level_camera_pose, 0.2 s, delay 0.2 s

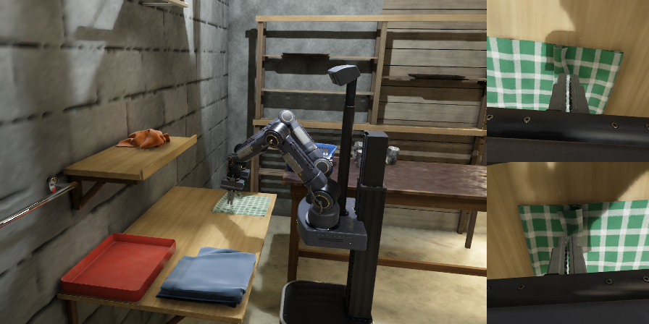R -22 723 2005, -11 99 3, 98 11 -19, 3. L -53 722 1813, -12 99 2, -98 -12 15, 4. Base. Camera 770, 1 27 96, 100 -2 0
R494681751489599503598511481003 L487681703488599502402488515004 B500500500

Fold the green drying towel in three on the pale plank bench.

R487680755500600500599500484000 L480680702499600500401499517000
